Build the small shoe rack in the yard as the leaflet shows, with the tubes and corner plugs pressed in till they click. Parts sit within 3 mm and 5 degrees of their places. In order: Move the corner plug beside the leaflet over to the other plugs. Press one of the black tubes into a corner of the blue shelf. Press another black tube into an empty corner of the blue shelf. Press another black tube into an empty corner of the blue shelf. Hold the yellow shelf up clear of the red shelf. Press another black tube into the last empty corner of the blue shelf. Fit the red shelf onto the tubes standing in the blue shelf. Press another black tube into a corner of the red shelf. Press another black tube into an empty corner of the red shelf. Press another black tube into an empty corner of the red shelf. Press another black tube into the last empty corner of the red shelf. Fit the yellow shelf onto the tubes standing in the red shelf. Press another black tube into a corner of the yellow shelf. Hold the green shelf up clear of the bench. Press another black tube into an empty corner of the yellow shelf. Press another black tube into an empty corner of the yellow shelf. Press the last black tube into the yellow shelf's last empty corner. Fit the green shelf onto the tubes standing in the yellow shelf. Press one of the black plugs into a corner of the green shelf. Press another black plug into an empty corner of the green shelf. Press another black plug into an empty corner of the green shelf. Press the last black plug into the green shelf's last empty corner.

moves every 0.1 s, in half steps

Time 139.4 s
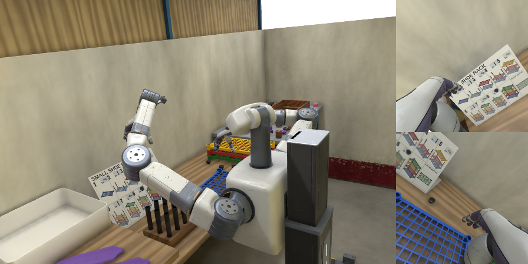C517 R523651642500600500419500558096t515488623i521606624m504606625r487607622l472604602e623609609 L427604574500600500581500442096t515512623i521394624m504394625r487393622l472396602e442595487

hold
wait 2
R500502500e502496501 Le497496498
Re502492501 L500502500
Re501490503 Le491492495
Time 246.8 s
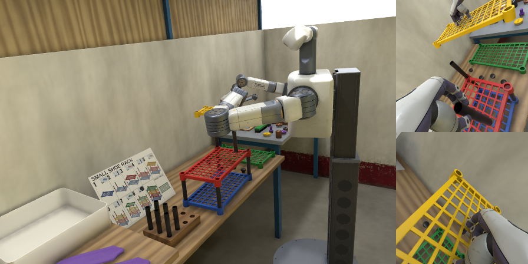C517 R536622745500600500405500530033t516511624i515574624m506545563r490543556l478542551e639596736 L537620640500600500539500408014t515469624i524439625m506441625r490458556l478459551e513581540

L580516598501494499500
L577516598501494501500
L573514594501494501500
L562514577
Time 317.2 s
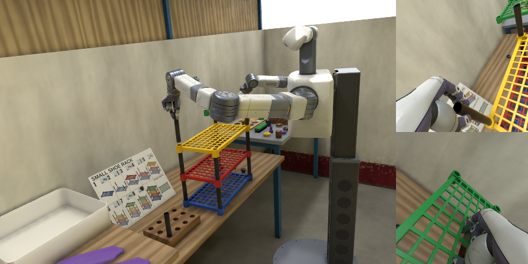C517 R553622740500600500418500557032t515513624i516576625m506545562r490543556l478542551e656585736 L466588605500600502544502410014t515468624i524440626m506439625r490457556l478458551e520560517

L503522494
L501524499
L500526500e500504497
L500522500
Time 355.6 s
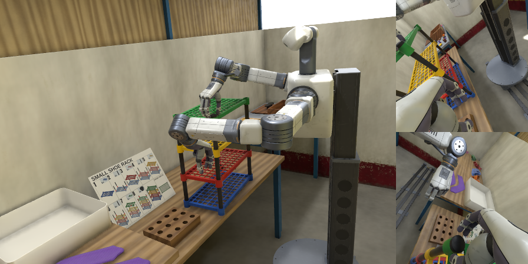C517 R510583580500600500423500437043t515518625i524575626m506575625r490540566l478539560e553552673 L497620522500600500448500414034t515478624i524429625m506429625r490459566l479461559e556574474

hold
hold
R500502500
Rt500506500i500494500m500495500
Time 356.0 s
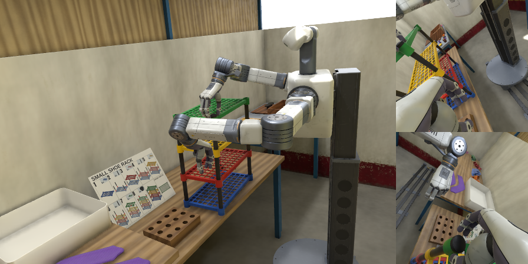C517 R510583580500600500423500437043t515518625i524575626m506575625r490540566l478539560e553552674 L497620522500600501448500414034t515478624i524429625m506429625r490459566l479461559e556574474

R500504500
R500504500i500494500m500495500
Rt500505500i500494500m500495500
Rt500500499i500494500m500495500
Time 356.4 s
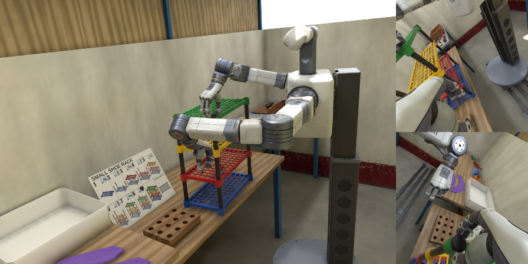C517 R510583580500600500423500437031t515523625i524568626m506569625r490540566l478539560e553553674 L497620522500600500448500414034t515478624i524429625m506429625r490459566l479461559e556574474

Ri500494500m500495500
Ri500499500m500495500
Ri500501499m500495500
R500498500t500504500i499496499m500499499
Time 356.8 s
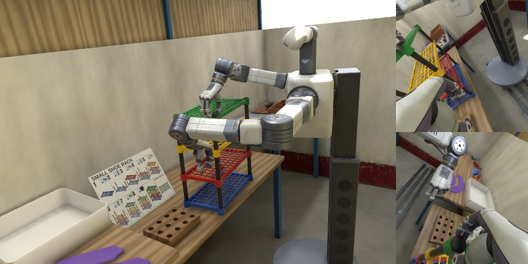C517 R510583580500600500423500437029t515521624i524566626m506565626r490540566l478539560e553553674 L497620522500600501448500414034t515478624i524429625m506429625r490459566l479461559e556574474

R500494500t501510499i499492498m500497498r500500498l501500498
R500492500i499493499r500500497
R501492499t501511498i499493498m500496498l501500497
Rr500500497l501500497
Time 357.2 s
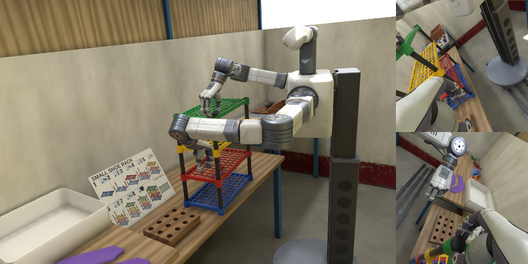C517 R510582580500600500423500437027t515522624i524565626m506565625r490540563l479539558e553552673 L497620522500600500448500414034t515478624i524429625m506429625r490459566l479461559e556574474

Rr500500497
R500498500t501511498l501500498
Rr500500497l500500498
hold
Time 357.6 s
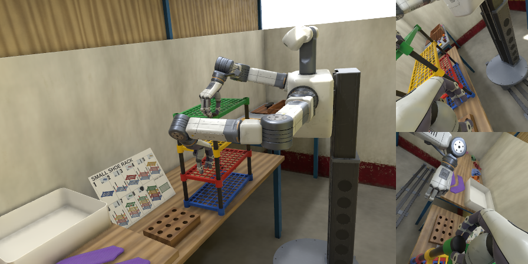C517 R510582580500600500423500437027t515522624i524564626m506564625r490540560l479539555e553552673 L497620522500600500448500414034t515478624i524429625m506429625r490459566l479461559e556574474

Rt500509498i499495499m500497499
R500504500t500503500i500498500m500499500r500500501
R500510500t500499500i500501500m500501500l501500501
Rt500497500i500503500m500503500
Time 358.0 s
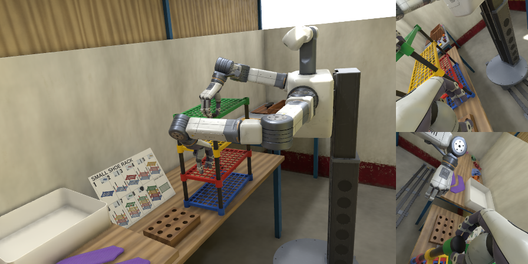C517 R510583580500600500423500437029t515521625i524565626m506565625r490540560l479539554e553552673 L497620522500600501448500414034t515478624i524429625m506429625r490459566l479461559e556574474

R501500501t500495500i500505500m500505500
R501476501t500484499i500521499m500519500r500500502l500500502
R501452504t500488500i500518499m500517500l500500503e511458497
R501442518500502500500t500493500i500512499r500500502e521444510
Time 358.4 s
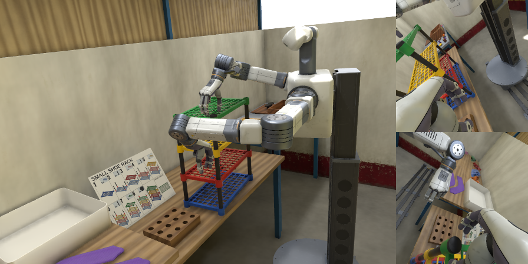C517 R510578581500600500423500437060t515508624i524584625m506583625r490540562l479539557e553550673 L497620522500600501448500414034t515478624i524429625m506429625r490459566l479461559e556574474

R502448542r500500502l500500503e525454532
R505466578t500501500r500500502
R507484606500502500500r500500502
R507496626r500500502
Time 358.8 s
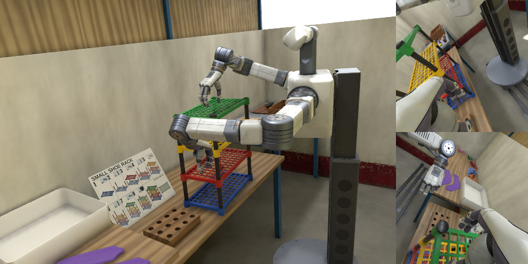C517 R511572593500600500422500438061t515509624i524584625m506584625r490540564l479539559e559545684 L497620521500600501448500414034t515478624i524429625m506429625r490459566l479461559e556574474

R508498628500502500500
R507496626500504500500
R508496625
R508496625501502499500
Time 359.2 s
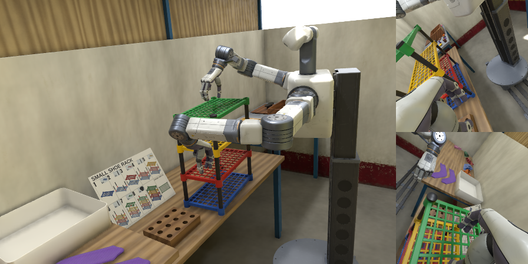C517 R512571621499600500420499439061t515509624i524584625m506584625r490540565l479539559e567550703 L497620522500600501448500414034t515478624i524429625m506429625r490459566l479461559e556574474

R508498625500502497500
R508498625
R507498626501504499500
R508496625
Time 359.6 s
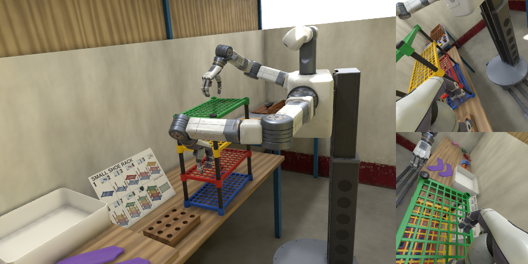C517 R514571642500600500420500441061t515509624i524584625m506584625r490540565l479539559e578556717 L497620522500600501448500414034t515478624i524429625m506429625r490459566l479461559e556574474

R508496625e567516555
R507498626500502500500
R507496623500504500500
R507498623
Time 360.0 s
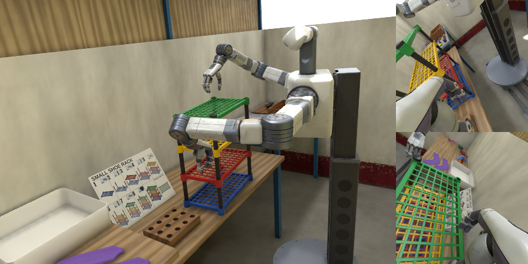C517 R515570666500600500419500442061t515509624i524584625m506584625r490540565l479539559e591560727 L497620522500600501448500414034t515478624i524429625m506429625r490459566l479461559e556574474

R507496626501504499500
R508498625
R508498625500504500500e546510522
R508508622e543508519
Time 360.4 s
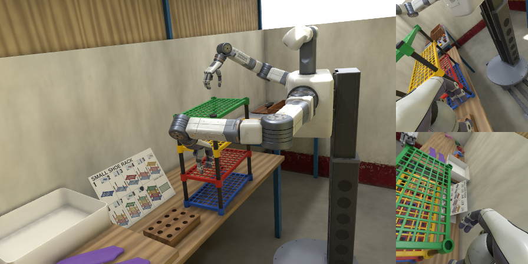C517 R517569694500600500417500444061t515509624i524584625m506584625r490540565l479539559e600563732 L497620522500600501448500414034t515478624i524429625m506429625r490459566l479461559e556574474

R508520616500504500500
R506552594
R503582567501504499500
R501610535
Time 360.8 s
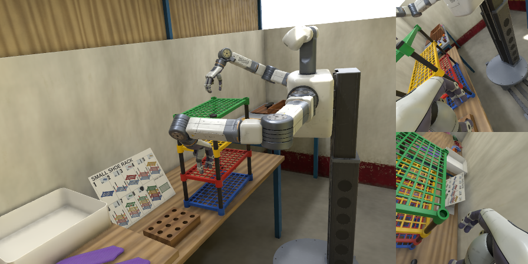C517 R518581711501600500416500446061t515509624i524584625m506584625r490540565l479539559e608568736 L497620522500600501448500414034t515478624i524429625m506429625r490459566l479461559e556574474

R500620514501504501500
R501626501e538540511
R501624499
R501624499500502500500
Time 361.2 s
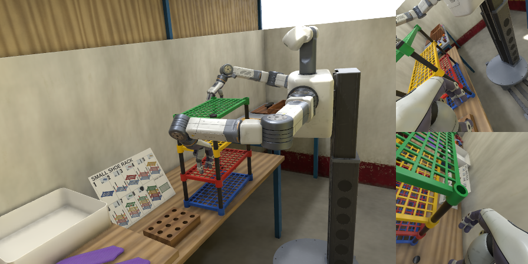C517 R518605712500600500415500447061t515509624i524584625m506584625r490540565l479539559e615576738 L497620522500600501448500414034t515478624i524429625m506429625r490459566l479461559e556574474

R500626500500504500500
R500626500
R500628500500504500500
R500628500e509532497
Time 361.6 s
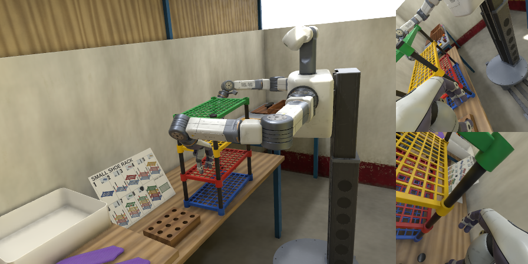C517 R518627711500600500414500449061t515509624i524584625m506584625r490540565l479539559e618584738 L497620522500600501448500414034t515478624i524429625m506429625r490459566l479461559e556574474

R500624500e502530496
R500624500500502500500
R500624500500504500500
R500624500
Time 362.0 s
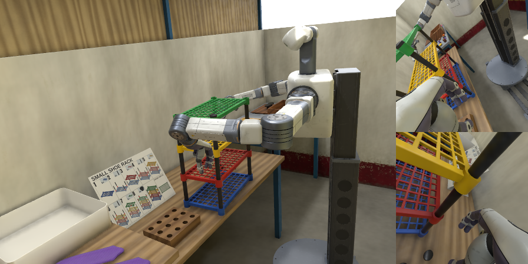C517 R518651712501600500413500450061t515509624i524584625m506584625r490540565l479539559e618590737 L497620522500600500448500414034t515478624i524429625m506429625r490459566l479461559e556574474

R500626500501504501500
R501624501e486542486
R500624500
R500624500500502500500
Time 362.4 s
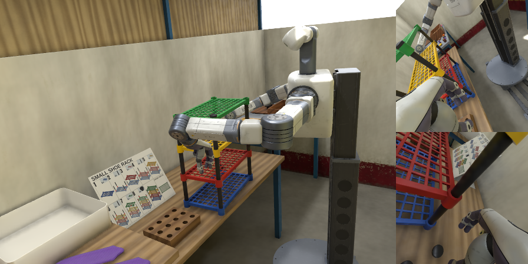C517 R518675712500600500412500452061t515509624i524584625m506584625r490540565l479539559e614599734 L497620522500600500448500414034t515478624i524429625m506429625r490459566l479461559e556574474

R500618500500504500500
R501596501
R501570501
R500536500
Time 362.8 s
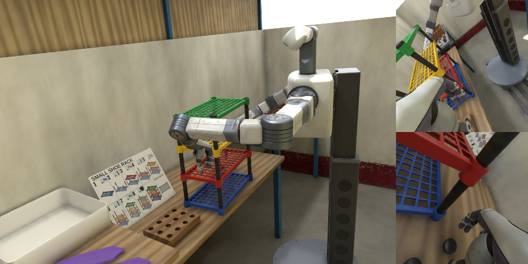C517 R518696712500600500412500453061t515509624i524584625m506584625r490540565l479539559e611609729 L497620522500600500448500414034t515478624i524429625m506429625r490459566l479461559e556574474

hold
R500500500
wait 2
R500514500t500505500i500494500m500495500
R499528499
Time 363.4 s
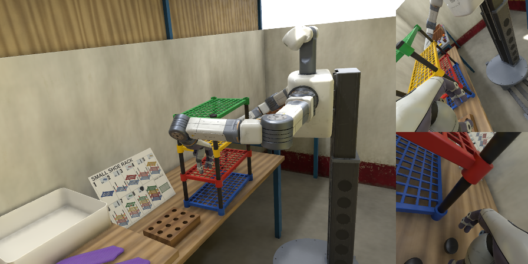C517 R518697712500600500412500453059t515510624i524583625m506584625r490540565l479539559e611611728 L497620522500600501448500414034t515478624i524429625m506429625r490459566l479461559e556574474

R499536499t500505500i500494500m500495500
R500532500t500504500i500495500m500495500
R500522503t500504500i500495500m500495500
R500514500t500504500i500496500m500495500
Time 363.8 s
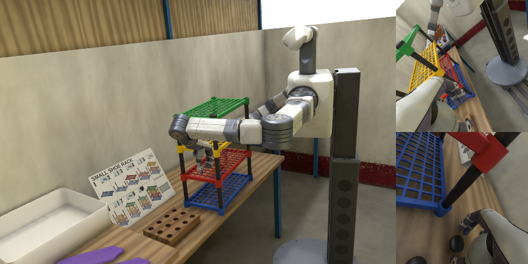C517 R518703712500600500412500453046t515516624i524576625m506577625r490540565l479539559e609615725 L497620522500600500448500414034t515478624i524429625m506429625r490459566l479461559e556574474

Rt500504500i500496500m500495500
R500502500t500504500i500496500m500495500
Rt500504500i500496500m500495500
Rt500504500i500496500m500495500
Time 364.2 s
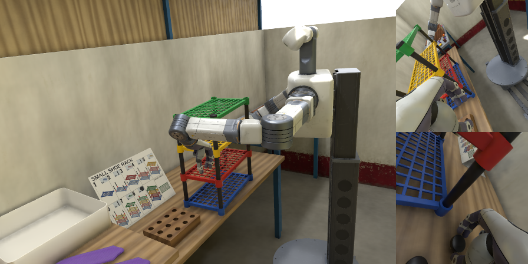C517 R518704712500600500412500453037t515520624i524571625m506571625r490540565l479539559e609615725 L497620522500600501448500414034t515478624i524429625m506429625r490459566l479461559e556574474

R500500500t500505500i500496500m500495500
R500496500t500505500i500496500m500495500
R500476500t500505500i500496500m500495500e501480513
R500450500t500500499i500498500m500501500e508464523
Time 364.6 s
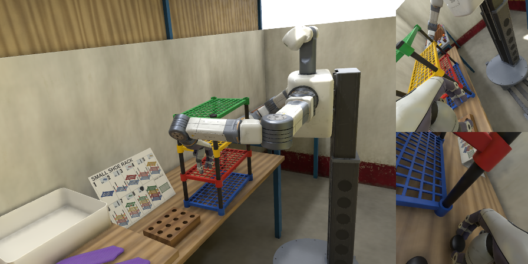C517 R518702712500600500412500453028t515523625i524567625m506566626r490540565l479539559e609614726 L497620522500600500448500414034t515478624i524429625m506429625r490459566l479461559e556574474

R499418501t500507499m500498499e515450530
R500396500t501513497i499496499m500495498r500501498l500501498e522444532
R499382499t501515497i499495499m500493498r500500497l501500497e525440532
R500378497t501511498m500494498l501500497e525440529
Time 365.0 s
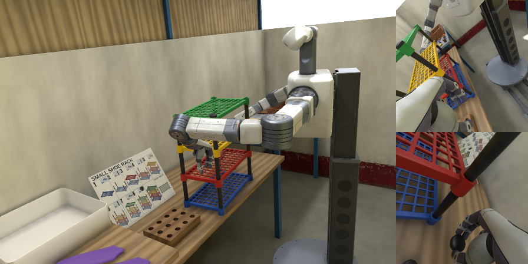C517 R518684712500600500411500453026t515525624i524567625m506566625r490540564l479539558e613603732 L497620522500600501448500414034t515478624i524429625m506429625r490459566l479461559e556574474

R500376500t501511498i499494499m500493498r500500497l501500498
R500376500t501513497i499493498r500500497l500500498
R500376500t501515496i499492498m500492497l500500498
R500378500t501516496r500500497l500500498
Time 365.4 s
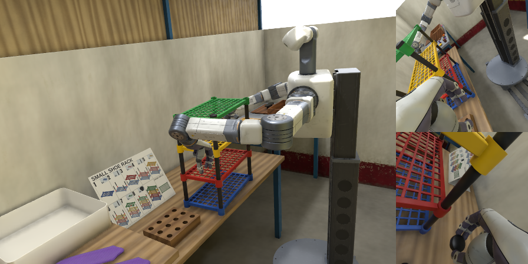C517 R518660712500600500411500453026t515525624i524566625m507565625r491540560l479539555e617594736 L497620522500600501448500414034t515478624i524429625m506429625r490459566l479461559e556574474

R500376500l500501498
R500378500m499492497r500501497l500501498e505456509
R499376499t502516496l500501498e501456507
R499374499e500456506
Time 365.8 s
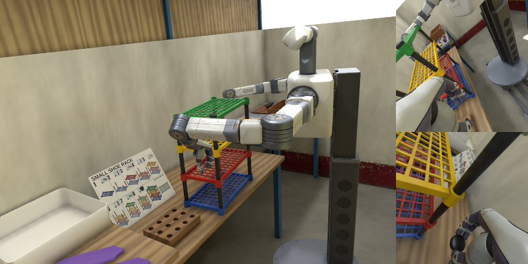C517 R518639712500600500411500454025t515525624i524566625m506565625r491540558l479540553e619585738 L497620522500600501448500414034t515478624i524429625m506429625r490459566l479461559e556574474

R499376499r499501499l500501499
R496376496
R495378489
R490376484r500502499
